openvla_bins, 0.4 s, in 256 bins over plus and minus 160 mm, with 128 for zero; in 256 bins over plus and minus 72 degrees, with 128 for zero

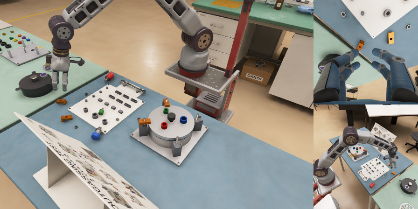R -419 -85 933, -27 77 58, 24 63 -73, 30, tips 18 -23 146, 18 23 147, -18 22 146, -18 -23 146. Base. Camera 665, 2 -77 -64

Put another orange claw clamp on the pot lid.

129 203 101 127 116 120 61 128 128 128 128 128 128 128 128 128 128 128 128 128 128 128
